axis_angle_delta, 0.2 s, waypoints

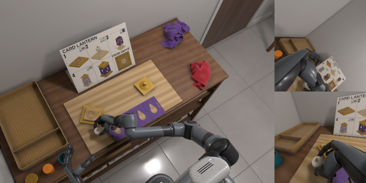R 591 91 913, -1 64 -77, 99 -9 -9, 19, tips 17 21 124, 26 69 125, 6 44 66, -13 41 59. L 480 247 1172, 46 -89 -2, -86 -45 25, 96, tips 17 13 122, 29 -106 124, 6 -107 125, -18 -107 121. Camera 188 289 2239, 30 -35 -89, -65 -76 8

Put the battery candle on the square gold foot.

right position: 3.6 -1.2 0.9; rotation: 0.00 0.01 -1.00 9.6; gripper: 0.4; thumb: 0.1 0.9 -0.2; index: -0.1 -0.8 -0.1; middle: 0.0 0.0 0.0; ring: 0.0 0.1 -0.1
left position: 0.0 0.0 0.0
